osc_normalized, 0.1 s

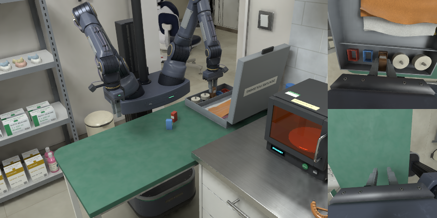R 378 -354 160, 0 0 -100, -100 -1 0, 27. L 306 258 59, 0 0 -100, 3 -100 0, 19. Base. Camera 1493 -766 804, -76 44 -48, 53 84 -6

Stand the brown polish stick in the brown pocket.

[0.000, 0.000, 0.000, 0.000, 0.000, 0.000, 0.51, 0.000, 0.000, 0.000, 0.003, -0.004, -0.007, 0.79, 0.000, 0.000, 0.000]
